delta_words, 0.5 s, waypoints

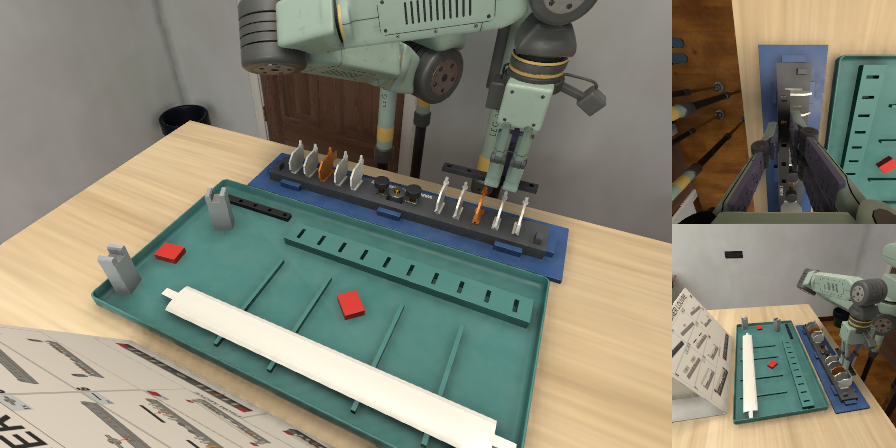R 238 359 502, 0 100 0, -45 0 -89, 13. Base. Camera 468, -2 67 74, 100 2 0

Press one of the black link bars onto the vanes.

R down 8 tipaway 0 close 6 B500500500
